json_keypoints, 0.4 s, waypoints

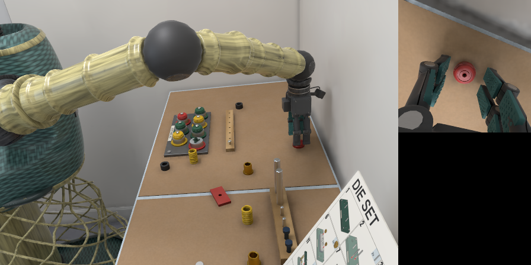R 878 -210 42, 0 0 -100, -18 -98 0, 54. Base. Camera 447 -1187 676, 10 87 -49, 97 -19 -13
{"arm": {"points": [878.2, -210.9, 161.6, 884.9, -173.9, 41.8, 871.7, -246.9, 41.4]}, "base": [0.0, 0.0, 0.000]}

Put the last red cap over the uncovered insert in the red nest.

{"arm": {"points": [878.0, -211.1, 141.8, 884.7, -174.1, 21.9, 871.5, -247.0, 21.6]}, "base": [0.2, 0.0, 0.000]}
